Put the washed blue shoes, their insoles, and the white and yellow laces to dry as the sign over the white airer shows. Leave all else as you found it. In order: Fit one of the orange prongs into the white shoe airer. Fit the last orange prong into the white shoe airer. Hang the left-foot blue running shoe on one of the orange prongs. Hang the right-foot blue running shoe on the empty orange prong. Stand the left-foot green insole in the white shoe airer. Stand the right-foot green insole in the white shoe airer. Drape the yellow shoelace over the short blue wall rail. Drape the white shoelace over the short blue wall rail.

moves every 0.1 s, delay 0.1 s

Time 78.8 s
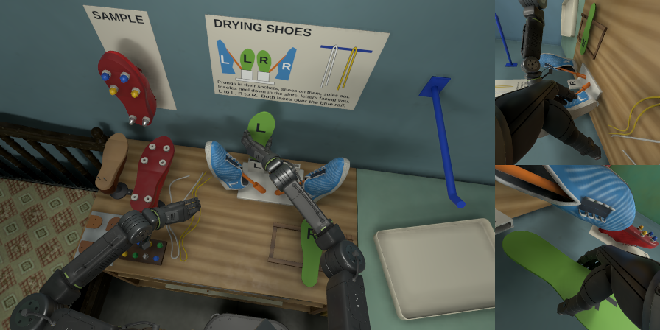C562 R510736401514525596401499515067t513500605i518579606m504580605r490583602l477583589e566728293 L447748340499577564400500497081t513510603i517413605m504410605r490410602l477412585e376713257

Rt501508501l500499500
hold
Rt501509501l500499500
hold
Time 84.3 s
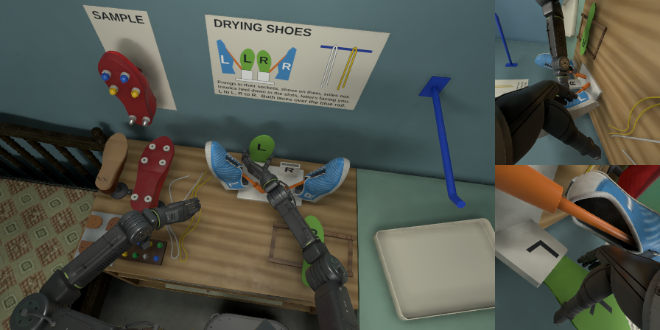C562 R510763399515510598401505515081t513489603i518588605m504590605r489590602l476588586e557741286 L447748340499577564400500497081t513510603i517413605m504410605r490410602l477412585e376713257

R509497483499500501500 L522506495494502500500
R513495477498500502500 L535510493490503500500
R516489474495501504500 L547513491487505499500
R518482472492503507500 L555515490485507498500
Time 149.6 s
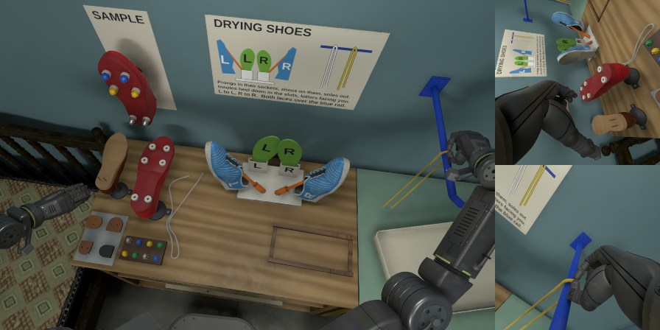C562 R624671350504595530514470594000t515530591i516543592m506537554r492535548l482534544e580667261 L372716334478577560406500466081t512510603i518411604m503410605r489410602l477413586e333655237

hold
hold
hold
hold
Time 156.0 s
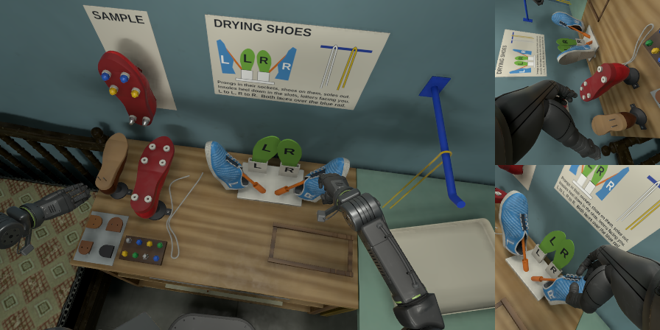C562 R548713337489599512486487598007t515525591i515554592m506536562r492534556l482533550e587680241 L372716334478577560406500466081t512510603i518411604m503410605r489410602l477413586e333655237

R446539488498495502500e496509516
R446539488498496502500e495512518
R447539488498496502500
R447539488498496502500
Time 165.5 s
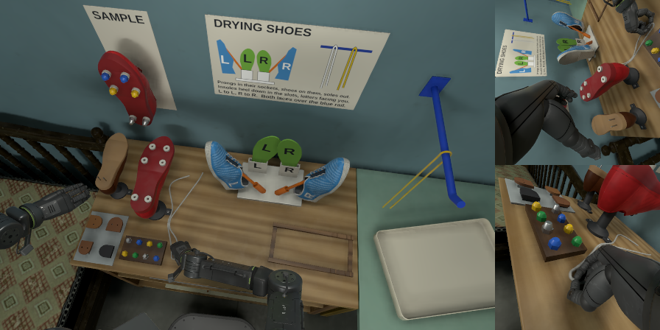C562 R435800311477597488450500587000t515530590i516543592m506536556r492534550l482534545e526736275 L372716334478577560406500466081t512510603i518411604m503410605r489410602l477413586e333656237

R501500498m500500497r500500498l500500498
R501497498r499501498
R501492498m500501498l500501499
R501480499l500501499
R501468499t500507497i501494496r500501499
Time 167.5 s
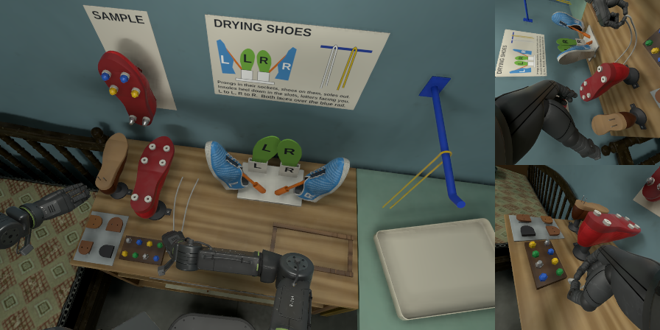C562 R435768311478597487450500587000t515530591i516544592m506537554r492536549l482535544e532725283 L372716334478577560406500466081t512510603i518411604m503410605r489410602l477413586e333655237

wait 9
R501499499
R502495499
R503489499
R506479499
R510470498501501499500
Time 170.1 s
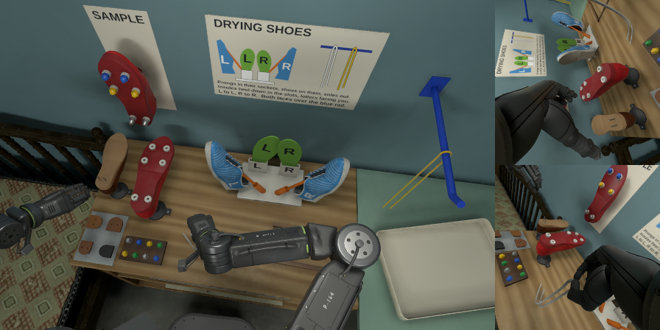C562 R465715310481598502464491593000t515531591i516543592m506537553r491536547l481535543e557674289 L372716334478577560406500466081t512510603i518411604m503410605r489410602l477413586e333656236

R548454496503504498500
R549455496503504498500
R551456495503504498500
R552457495503505498500
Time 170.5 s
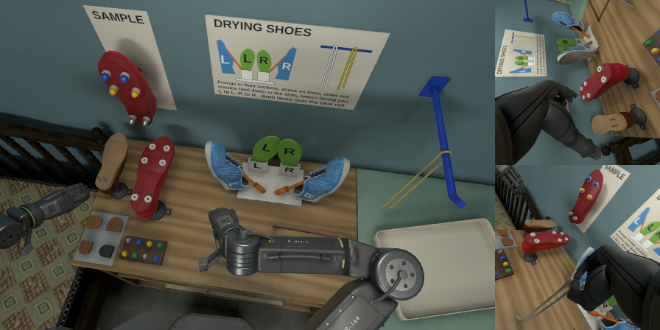C562 R483698309484598507468488594000t515531591i516543592m506537553r491536547l481535543e573663271 L372716334478577560406500466081t512510603i518411604m503410605r489410602l477413586e333656237

R553460494503505499500
R554462493503505499500
R555464493504504499500
R556465493504504499500
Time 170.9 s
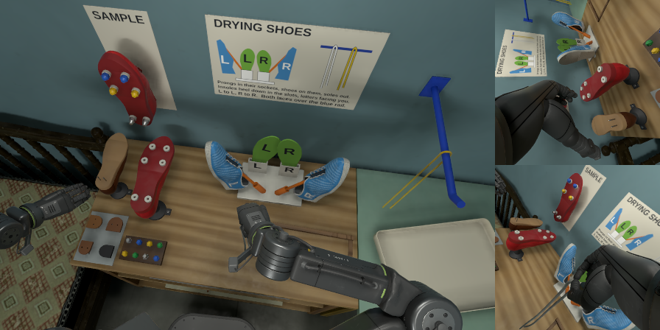C562 R502684307486598512474484595000t515531591i516543592m506537553r491536547l481535543e583663252 L372716334478577560406500466081t512510603i518411604m503410605r489410602l477413586e333656237

R557467494504505499500
R558470493504505498500
R559472493504505498500
R559475492504505498500
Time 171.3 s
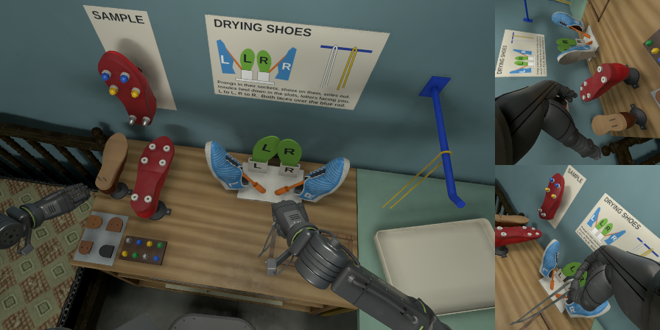C562 R521674305488598518478480596000t515531591i516543592m506537553r491536547l481535543e588668235 L372716334478577560406500466081t512510603i518411604m503410605r489410602l477413586e333656237

R560477492504506499500
R561479492504506499500
R562481492504506499500
R563483491505506498500
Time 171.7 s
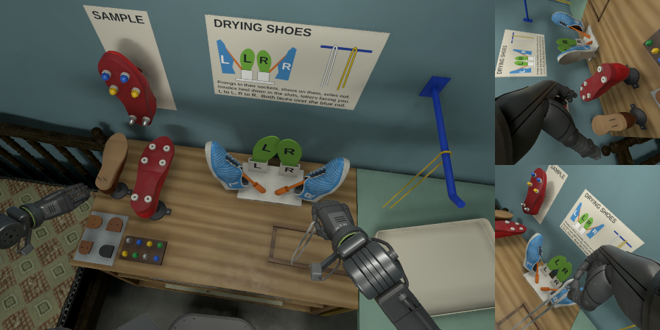C562 R542666303490597523484476596000t515531591i516543592m506537553r491536547l481535543e588673222 L372716334478577560406500466081t512510603i518411604m503410605r489410602l477413586e333656237

R563485491505506498500e499513474
R564487491505507498500e497512477
R564489491505507499500e497509479
R564491492506507499500e496504477
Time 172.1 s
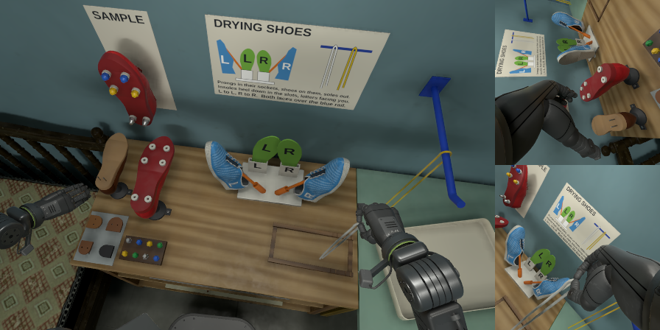C562 R564662301493595529491470595000t515531591i516543592m506537553r491536547l481535543e587677213 L372716334478577560406500466081t512510603i518411604m503410605r489410602l477413586e333656237

R564492493506507498500e495499476 Le500498500
R563494493506508498500
R563495494506508498500
R562496495507509498500
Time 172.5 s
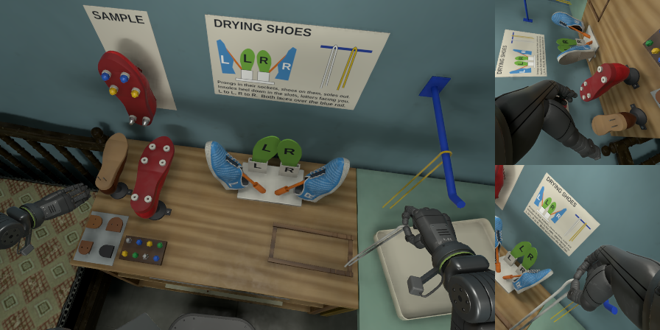C562 R586659299497593536499464593000t515531591i516543592m506537553r491536547l481535543e586677206 L372716334478577560406500466081t512510603i518411604m503410605r489410602l477413586e333656237

R560497496507509498500
R556498498507509498500
R550499499507508498500
R543500501507507498500
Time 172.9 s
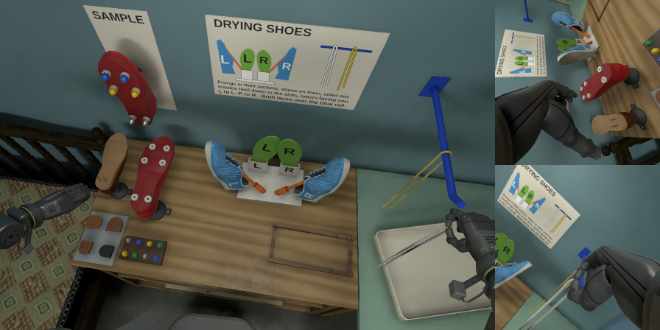C562 R604658298501590543506457590000t515531591i516543592m506537553r491536547l481535543e585677205 L372716334478577560406500466081t512510603i518411604m503410605r489410602l477413586e333656237

R534500501506506498500
R525500502504505499500
R516499501503504499500
R510499501t501508496i502492495
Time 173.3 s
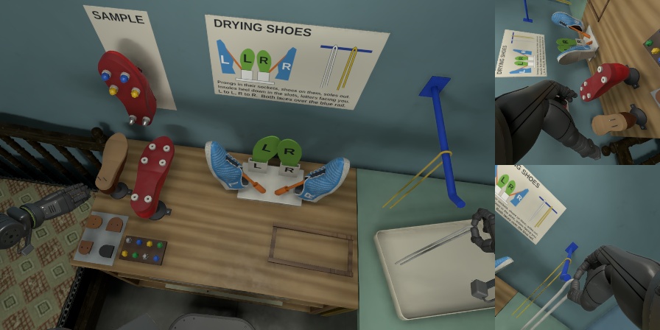C562 R616659299506587548511451587000t515531591i516543592m506537553r491536547l481535543e585677205 L372716334478577560406500466081t512510603i518411604m503410605r489410602l477413586e333656237

Rt500505497i501494496
R502499500501501500500t500504498i501495497
R500500499m500500501r500499501l501500501
Rt500505498
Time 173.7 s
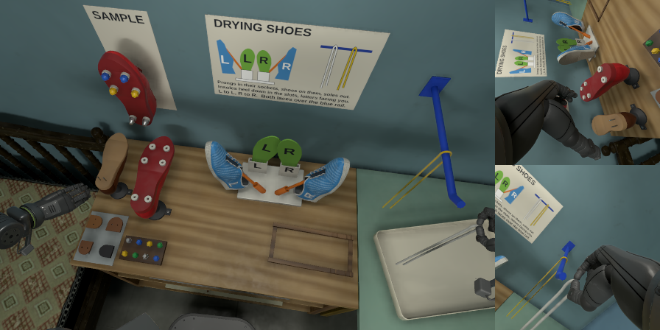C562 R618658299507587549512450586000t515530591i516543592m506537553r491536547l482535543e586677206 L372716334478577560406500466081t512510603i518411604m503410605r489410602l477413586e333656237

hold
hold
R499499499
hold
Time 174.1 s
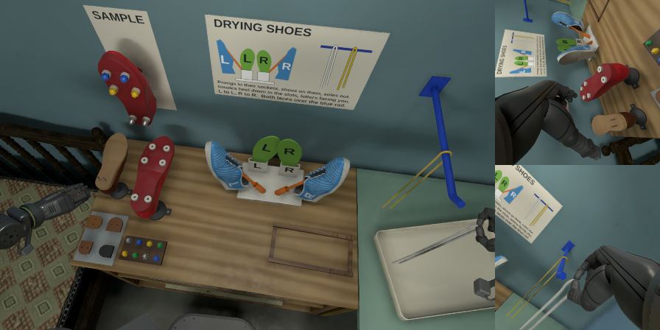C562 R618659299507587550513450586000t515530591i516543592m506537554r491535548l482535544e585677205 L372716334478577560406500466081t512510603i518411604m503410605r489410602l477413586e333655237

R497499499
hold
hold
hold
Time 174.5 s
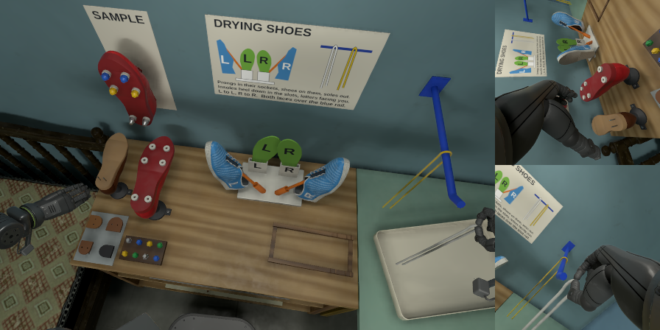C562 R617659299507587550513450586000t515530591i516543592m506537554r491535548l482535544e585677205 L372716334478577560406500466081t512510603i518411604m503410605r489410602l477413586e333655237

hold
hold
hold
hold
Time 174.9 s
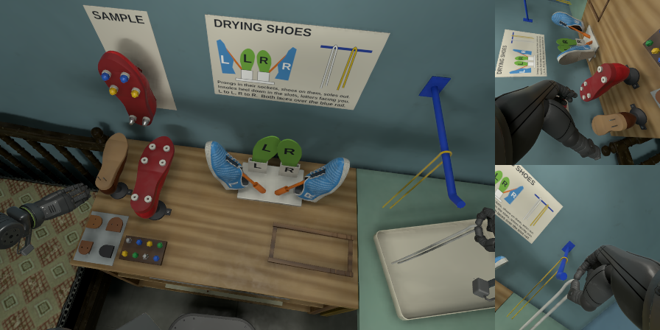C562 R617659299507587549513450586000t515530591i516543592m506537554r491535548l482535544e585677205 L372716334478577560406500466081t512510603i518411604m503410605r489410602l477413586e333656237

hold
hold
hold
hold
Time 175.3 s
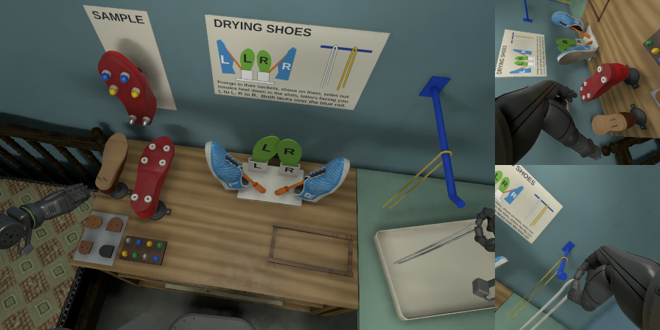C562 R617659299507587549513450586000t515530591i516543592m506537554r491535548l482535544e585677205 L372716334478577560406500466081t512510603i518411604m503410605r489410602l477413586e333656237

hold
hold
hold
hold
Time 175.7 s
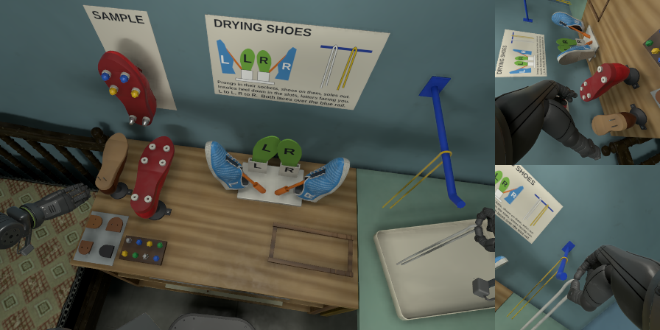C562 R617659299507587550513450586000t515530591i516543592m506537554r491535548l482535544e585677205 L372716334478577560406500466081t512510603i518411604m503410605r489410602l477413586e333656237

R499499502
R500499505
R500498511
R501498516
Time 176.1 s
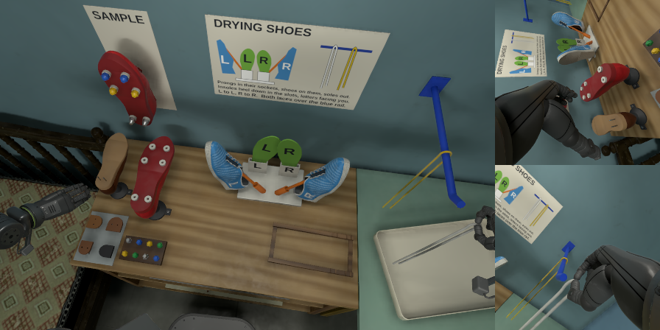C562 R617658300507587550513450586000t515530591i516543592m506537554r491535548l482535544e586677206 L372716334478577560406500466081t512510603i518411604m503410605r489410602l477413586e333656237

R501499521
R501499524500500499500
R502500527
R503500529
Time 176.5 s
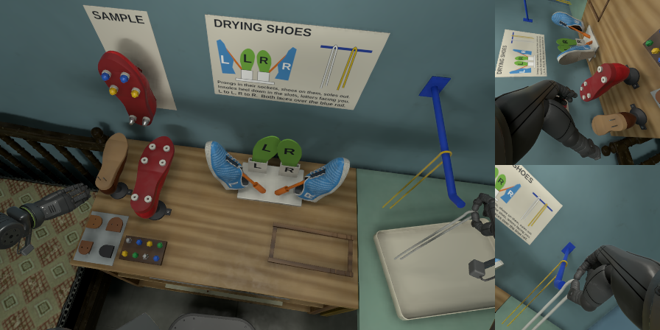C562 R618658309507587549512450586000t515530591i516543592m506537554r491535548l482535544e587675213 L372716334478577560406500466081t512510603i518411604m503410605r489410602l477413586e333655237

R504504531499500500500
R504507533497500500500
R505512536495500500500t500506497i501494496
R505516538493500501500t500507497i501493496m500500499
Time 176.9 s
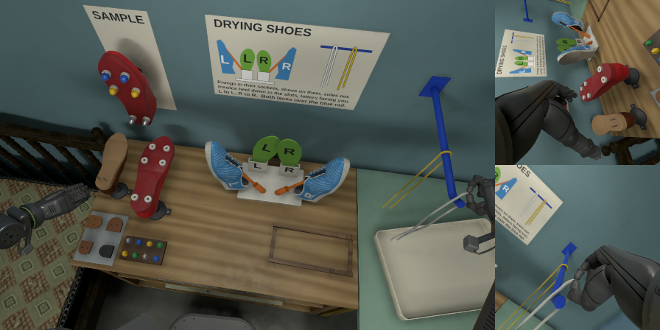C562 R620661320507588547512453587000t515530591i516543592m506537554r491535548l482535544e588673224 L372716334478577560406500466081t512510603i518411604m503410605r489410602l477413586e333655237

R505518536492500501500t501508496i502492495r500501499l500500499
R505518531491501501500t501509495
R504515524491501501500t501510495i502491494
R503513518492500501500
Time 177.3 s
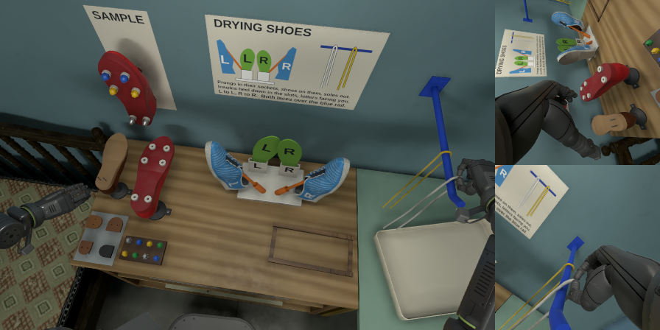C562 R622667332505593537513463592000t515531591i516543592m506537553r491536547l482535543e588671237 L372716334478577560406500466081t512510603i518411604m503410605r489410602l477413586e333655237

R502509512493500500500
R501506507495500500500
R500503504t500507497i501493496
R500501501t500505498i501495497
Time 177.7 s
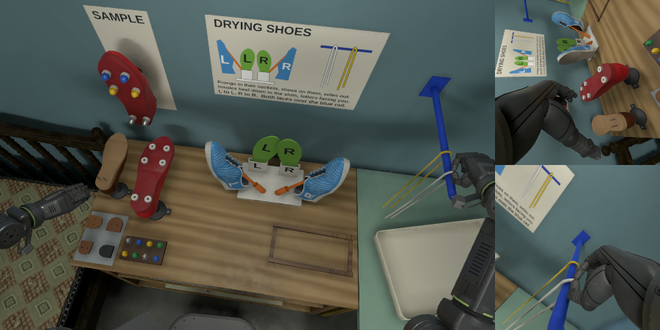C562 R623670335504595531513469594000t515531591i516543592m506537553r491536547l482535543e587670242 L372716334478577560406500466081t512510603i518411604m503410605r489410602l477413586e333655237

Rl500500501
Rm499500501r500499501
hold
hold
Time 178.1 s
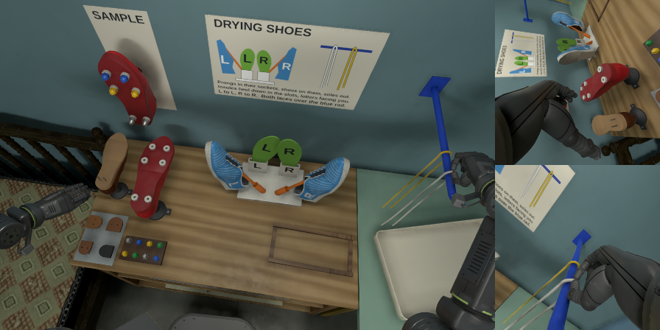C562 R623670336504595531513469594000t515531591i516544593m505537554r491536548l481535544e587670243 L372716334478577560406500466081t512510603i518411604m503410605r489410602l477413586e333655237

Rm500500501
hold
hold
hold
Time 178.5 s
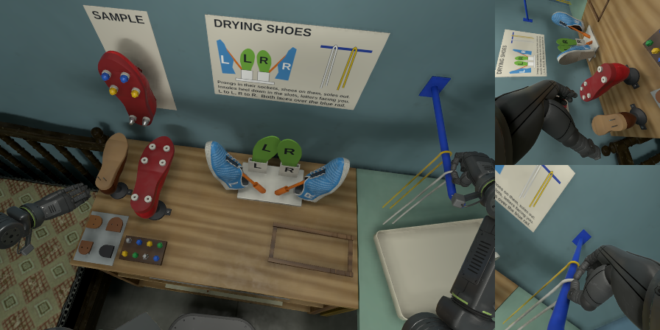C562 R623670336504595531513469594000t515531591i516544593m505537555r491535548l481535544e587670243 L372716334478577560406500466081t512510603i518411604m503410605r489410602l477413586e333655237

hold
hold
hold
hold
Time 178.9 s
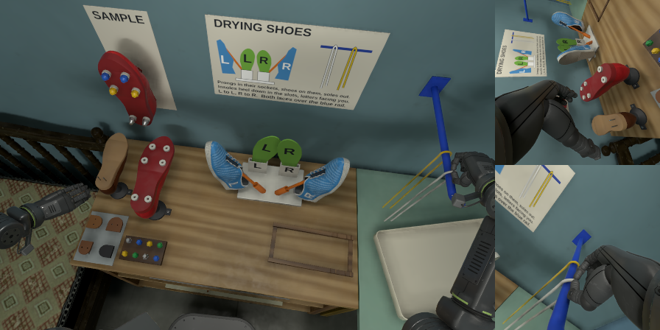C562 R623670336504595531513469594000t515531591i516544593m505537555r491535548l481535544e587670243 L372716334478577560406500466081t512510603i518411604m503410605r489410602l477413586e333655237

hold
hold
hold
hold
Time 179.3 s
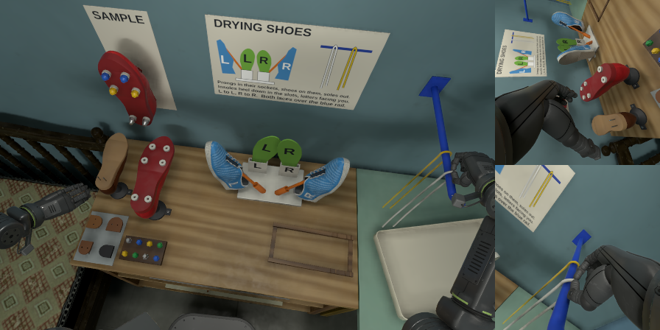C562 R623670336504595531513469594000t515531591i516544593m505537555r491535548l481535544e587670243 L372716334478577560406500466081t512510603i518411604m503410605r489410602l477413586e333655237

hold
hold
hold
hold
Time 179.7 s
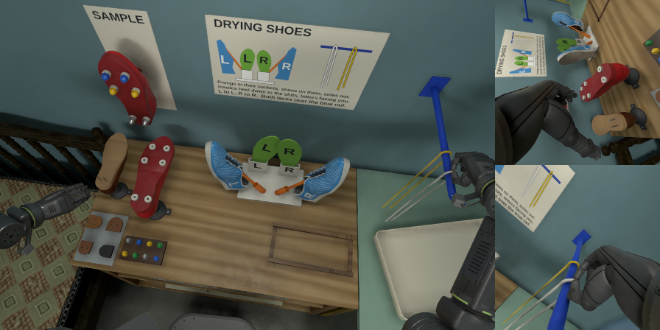C562 R623670336504595531513469594000t515531591i516544593m505537555r491535548l481535544e587670243 L372716334478577560406500466081t512510603i518411604m503410605r489410602l477413586e333655237

hold
hold
hold
hold
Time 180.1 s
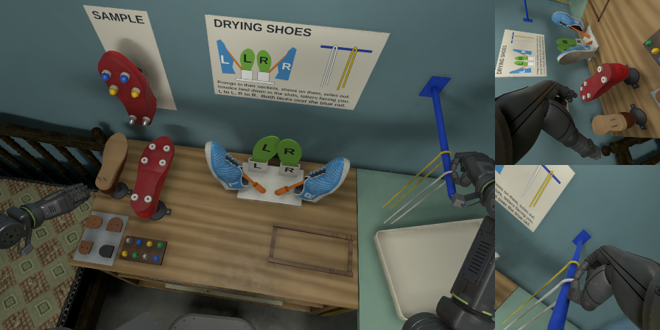C562 R623670336504595531513469594000t515531591i516544593m505537555r491535548l481535544e587670243 L372716334478577560406500466081t512510603i518411604m503410605r489410602l477413586e333655237

hold
hold
hold
hold
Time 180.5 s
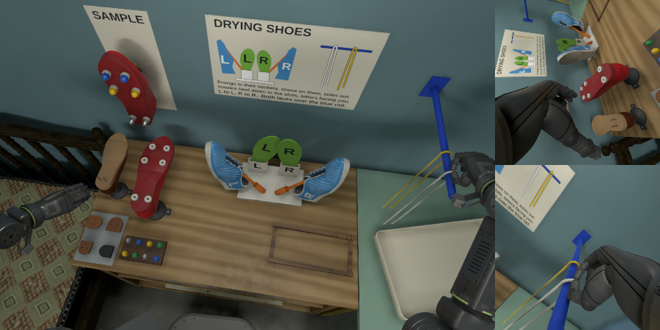C562 R623670336504595531513469594000t515531591i516544593m505537555r491535548l481535544e587670243 L372716334478577560406500466081t512510603i518411604m503410605r489410602l477413586e333655237

hold
hold
hold
hold
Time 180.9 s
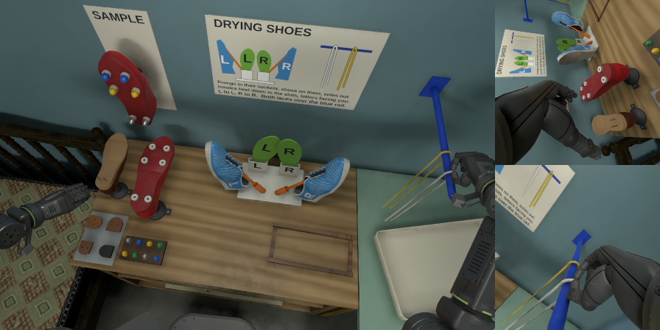C562 R623670336504595531513469594000t515531591i516544593m505537555r491535548l481535544e587670243 L372716334478577560406500466081t512510603i518411604m503410605r489410602l477413586e333655237

hold
hold
hold
hold
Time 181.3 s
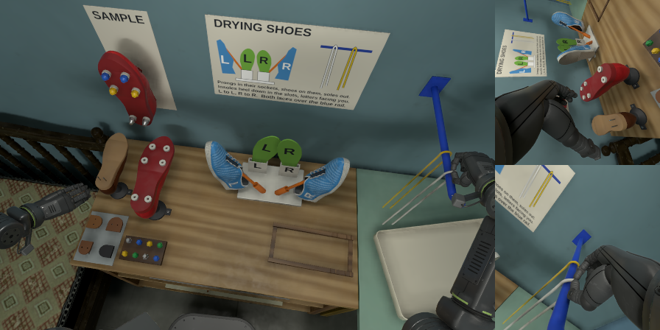C562 R623670336504595531513469594000t515531591i516544593m505537555r491535548l481535544e587670243 L372716334478577560406500466081t512510603i518411604m503410605r489410602l477413586e333655237

hold
hold
hold
hold
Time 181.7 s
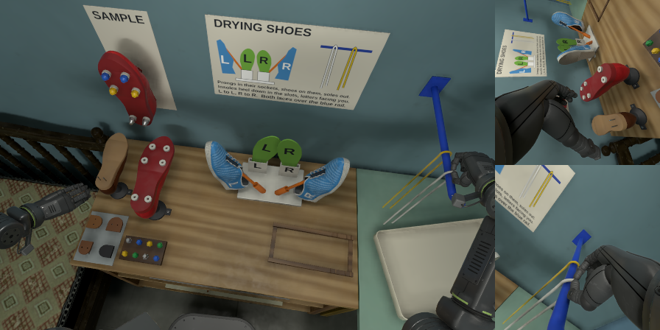C562 R623670336504595531513469594000t515531591i516544593m505537555r491535548l481535544e587670243 L372716334478577560406500466081t512510603i518411604m503410605r489410602l477413586e333655237

hold
hold
hold
hold
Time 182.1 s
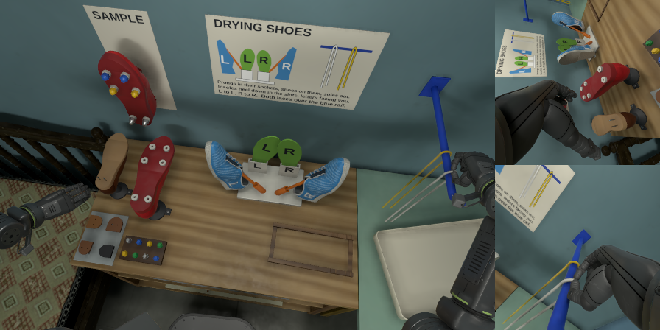C562 R623670336504595531513469594000t515531591i516544593m505537555r491535548l481535544e587670243 L372716334478577560406500466081t512510603i518411604m503410605r489410602l477413586e333655237

hold
hold
hold
Rt500501502i500498501m500500501r500500501l501500501
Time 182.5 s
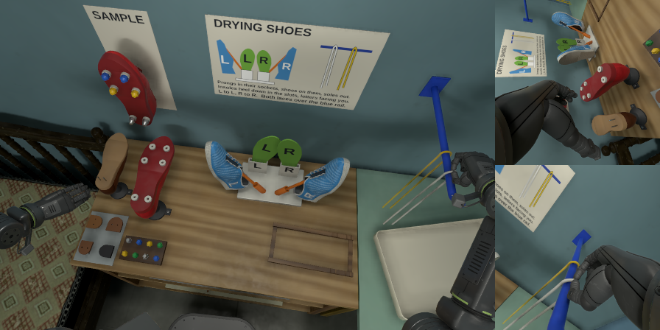C562 R623670336504595531513469594000t515531591i516544593m505537555r491535548l481535544e587670243 L372716334478577560406500466081t512510603i518411604m503410605r489410602l477413586e333655237

Rt499485512i497516512m500499504l501499503
Rt500466514i496539513m500501504r500499506l501498505
Rt496463510i497541508m500500503r500499504l500499503
Rt497456503i499529499m500500505r500500502
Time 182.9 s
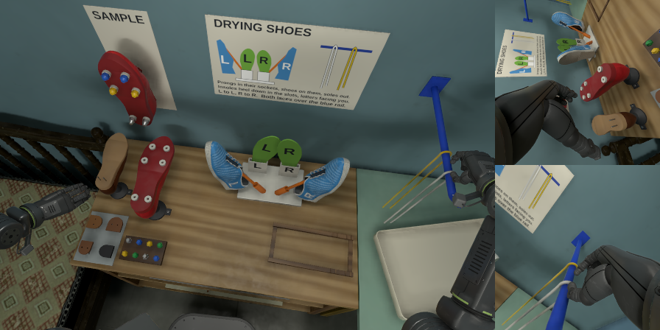C562 R622668336504595532513468594016t513529604i512578607m505537558r491534553l482533548e586669244 L371716334478577560406500466081t512510603i518411604m503410605r489410602l477413586e333655237

Rt500448493r500500502l500500501
Rt501445489
Rt503446486
Rt502449484i501502499l500500501
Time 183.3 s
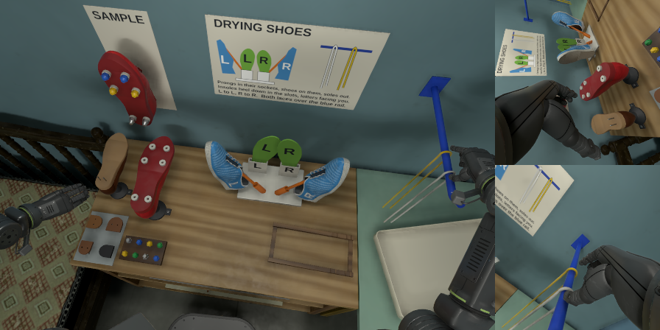C562 R620666336505595531512468594036t512513607i512587604m505537563r491534555l482533549e586669245 L371717334478577560406500466081t512510603i518411604m503410605r489410602l477413586e333655237

Rt504451481r500499501
Rt505454479l501500501
Rt504464480i500503499
Rt497487491
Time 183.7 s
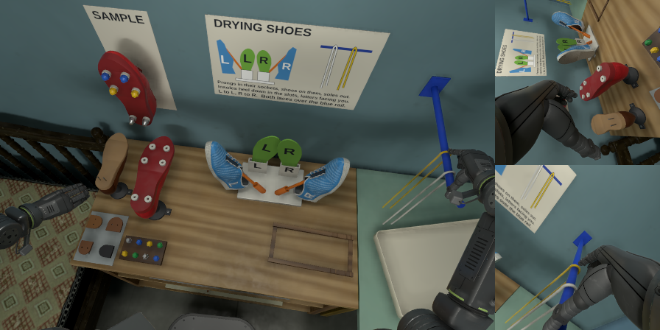C562 R622670336504595529513470595076t524472594i513585605m505537563r492534555l482533550e586669245 L371716334478577560406500466081t512510603i518411604m503410605r489410602l477413586e333655237

Rt493493496
Rt490496499
Rt488498500
Rt486501501
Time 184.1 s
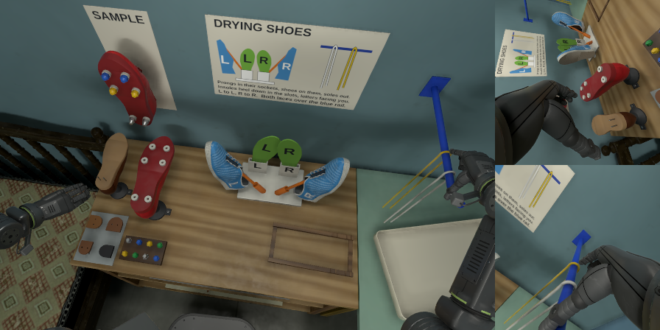C562 R622670336504595530514469594076t525474596i513588604m505537563r492533556l482533550e587670243 L372716334478577560406500466081t512510603i518411604m503410605r489410602l477413586e333655237

Rt485503502
R504501498t485506503
R504501498t484508504
R504498499t483510504
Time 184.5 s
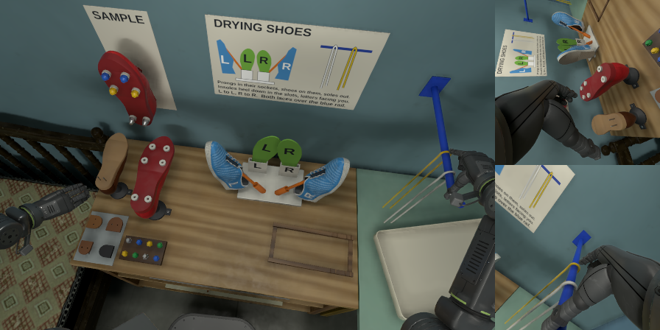C562 R621669335504595530514469594074t523476597i513588604m505537563r492533556l482533550e587670243 L371716334478577560406500466081t512510603i518411604m503410605r489410602l477413586e333655237

R504495499t481512504
R504488496t480515505
R504482492t478516504
R502478483t477514502
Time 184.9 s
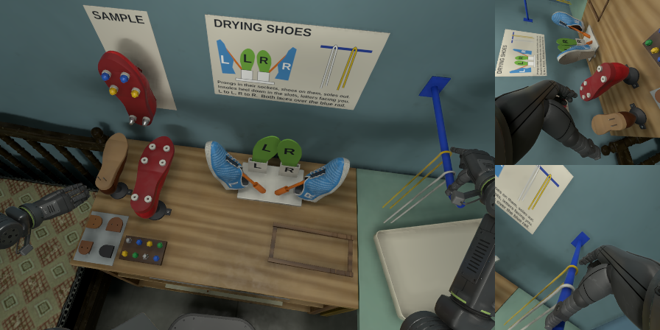C562 R621666335504595531514469594063t518487602i513588604m505537563r492533556l482533550e586669244 L371716334478577560406500466081t512510603i518411604m503410605r489410602l477413586e333655237

R498477474t477512500
R490479464t503500500
R482482456t512495501
R475487450t514493501
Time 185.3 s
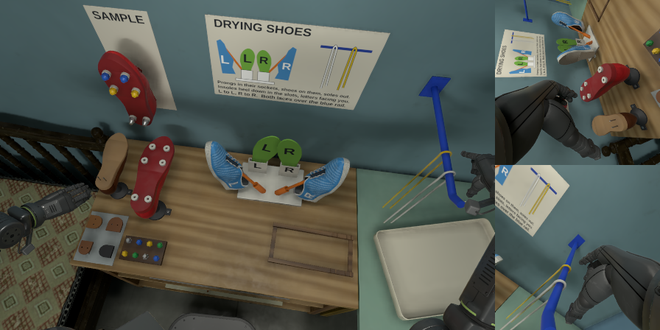C562 R620659325505595531513469594056t505493603i513588604m505537563r492533556l482533550e588669237 L372716334478577560406500466081t512510603i518411604m503410605r489410602l477413586e333655237

R471492446
R470496444
R469498443e499514450
R471498446e494511455
